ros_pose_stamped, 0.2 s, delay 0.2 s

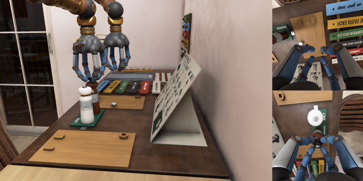R 565 46 180, 0 0 -100, -65 76 0, 34, tips 0 -27 179, 27 0 179, 0 27 179, -27 0 179. L 638 255 185, 0 0 -100, -58 82 0, 35, tips 0 27 179, 27 0 179, 0 -28 179, -27 0 179. Base. Camera 863 -802 390, -11 95 -30, 99 11 -1
right_pose: {position: {x: 0.5647, y: 0.0457, z: 0.1805}, orientation: {x: -0.347, y: 0.938, z: 0.000, w: 0.002}}
right_gripper: {position: 0.0343}
right_thumb: {thumb_x: 0.0000, thumb_y: -0.0269, thumb_z: 0.1787}
right_index: {index_x: 0.0269, index_y: 0.0002, index_z: 0.1785}
right_middle: {middle_x: 0.0000, middle_y: 0.0269, middle_z: 0.1788}
right_ring: {ring_x: -0.0268, ring_y: -0.0002, ring_z: 0.1786}
left_pose: {position: {x: 0.6377, y: 0.2546, z: 0.1852}, orientation: {x: -0.303, y: 0.953, z: 0.000, w: 0.001}}
left_gripper: {position: 0.0352}
left_thumb: {thumb_x: 0.0000, thumb_y: 0.0272, thumb_z: 0.1786}
left_index: {index_x: 0.0268, index_y: 0.0001, index_z: 0.1788}
left_middle: {middle_x: 0.0000, middle_y: -0.0275, middle_z: 0.1791}
left_ring: {ring_x: -0.0266, ring_y: -0.0002, ring_z: 0.1787}
base: {forward: 0.0000, left: 0.0000, turn_left: 0.000}

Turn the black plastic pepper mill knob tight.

right_pose: {position: {x: 0.5645, y: 0.0462, z: 0.1816}, orientation: {x: -0.686, y: 0.728, z: 0.000, w: 0.001}}
right_gripper: {position: 0.0348}
right_thumb: {thumb_x: 0.0000, thumb_y: -0.0272, thumb_z: 0.1788}
right_index: {index_x: 0.0271, index_y: 0.0002, index_z: 0.1789}
right_middle: {middle_x: 0.0001, middle_y: 0.0273, middle_z: 0.1794}
right_ring: {ring_x: -0.0274, ring_y: -0.0001, ring_z: 0.1788}
left_pose: {position: {x: 0.6378, y: 0.2547, z: 0.1850}, orientation: {x: -0.303, y: 0.953, z: 0.001, w: 0.001}}
left_gripper: {position: 0.0351}
left_thumb: {thumb_x: 0.0000, thumb_y: 0.0271, thumb_z: 0.1786}
left_index: {index_x: 0.0272, index_y: 0.0000, index_z: 0.1790}
left_middle: {middle_x: 0.0000, middle_y: -0.0277, middle_z: 0.1789}
left_ring: {ring_x: -0.0270, ring_y: -0.0002, ring_z: 0.1789}
